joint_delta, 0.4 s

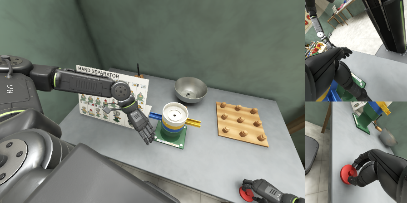R joints 76 82 -126 113 109 -16 -61, 330 -302 792, 0 0 -100, 47 88 0, 26, tips 13 20 105, 20 59 105, 5 58 105, -9 34 55, -18 32 50. L joints 93 75 -118 130 111 -53 -72, 300 200 922, 0 0 -100, 35 94 0, 81, tips 13 28 92, 18 -106 93, 3 -107 94, -10 -107 91, -25 -101 74. Torso joints 750. Base. Head 28 50. Camera 120 35 1415, 56 30 -77, 47 -88 0

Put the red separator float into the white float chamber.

R483486503487520514478500t499500500i499500500m500500500r500500500l500500500 Lt500500500i500501500m500500500r500499500l500499499 B500500500
